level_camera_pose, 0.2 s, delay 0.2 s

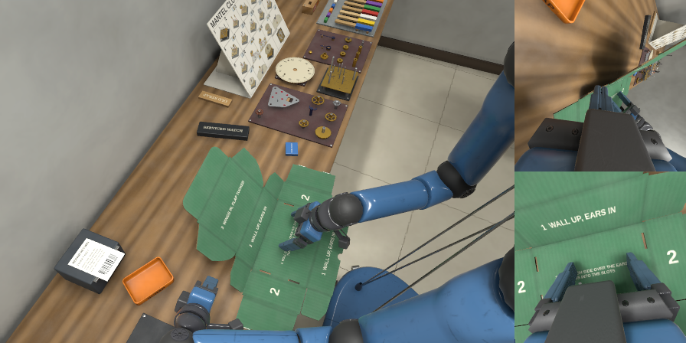R 104 966 497, -49 85 19, 37 0 93, 94. L -99 885 318, 15 62 77, 31 -77 56, 0. Base. Camera 1806, 1 81 59, 100 -1 0
R526741374451585519537500593094 L475721329515562577531423556000 B500500500

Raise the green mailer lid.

R525745375475596510538500593094 L475722329515563577530424557000
